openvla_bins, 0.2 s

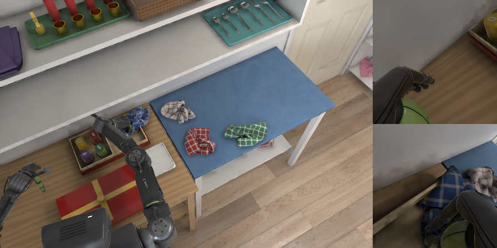R -339 26 1646, 1 51 86, 66 -65 38, 0, tips 13 38 125, 21 51 126, 4 49 126, -12 47 121, -28 49 109. L -657 245 1381, 4 54 84, 44 75 -50, 96, tips 15 12 123, 21 -106 124, 4 -106 125, -13 -107 122, -28 -104 102. Base. Camera 2206, -4 -54 -84

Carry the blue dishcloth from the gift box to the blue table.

129 125 123 128 128 128 0 128 128 128 128 128 128 128 128 128 128 128 128 128 128 128 128 128 128 128 128 128 255 128 128 128 128 128 128 128 128 128 128 128 128 128 128 128 128 128 128
